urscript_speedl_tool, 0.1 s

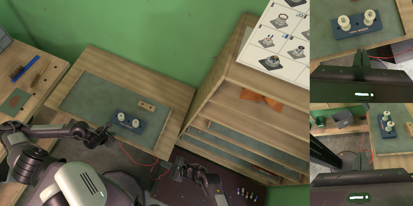R 133 1078 140, -72 63 31, 40 0 92, 1. L -142 1140 309, 35 85 38, 74 0 -68, 2. Base. Camera 1282, 7 91 41, 100 -8 0

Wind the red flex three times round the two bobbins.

speedl(in_tool([-0.057, -0.011, 0.031, 0.02, -0.04, 0.01]), a=5) # right
rq_move(161) # right
speedl(in_tool([0.000, 0.000, 0.000, 0.00, 0.00, 0.00]), a=5) # left
rq_move(255) # left
set_base([0.000, 0.000, 0.00])
